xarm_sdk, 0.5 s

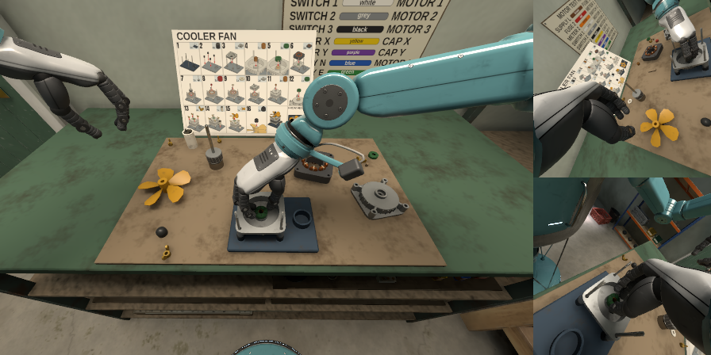R 412 12 76, 0 0 -100, -25 97 0, 21, tips 15 28 126, 24 66 127, 6 61 126. L 499 284 202, 0 0 -100, -70 71 0, 24, tips 15 -27 124, 24 -66 125, 6 -67 125. Base. Head 0 48. Camera 200 0 398, 67 0 -74, 0 -100 0
right.set_servo_cartesian([411.8, 11.5, 76.2, -179.9, 0.0, -165.2])
right.set_gripper_position(184)
right.move_thumb(14.5, 28.0, 126.0)
right.move_index(24.4, 66.4, 126.8)
right.move_middle(6.1, 61.2, 125.9)
left.set_servo_cartesian([498.9, 283.9, 201.8, -180.0, 0.1, -135.2])
left.set_gripper_position(211)
left.move_thumb(14.8, -27.4, 124.3)
left.move_index(23.7, -65.9, 125.1)
left.move_middle(6.2, -66.5, 125.3)
base.move(0.0, 0.0, 0.0)
head.move(0.0, 48.0)

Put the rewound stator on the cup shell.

right.set_servo_cartesian([411.9, 10.9, 78.5, -180.0, 0.0, -165.2])
right.move_thumb(14.7, 29.3, 124.4)
right.move_index(23.4, 65.4, 125.8)
right.move_middle(6.0, 64.3, 124.9)
left.set_servo_cartesian([498.7, 283.7, 201.9, -180.0, 0.1, -135.2])
left.move_thumb(14.9, -27.1, 124.3)
left.move_index(23.3, -66.6, 125.6)
left.move_middle(6.1, -65.9, 125.4)
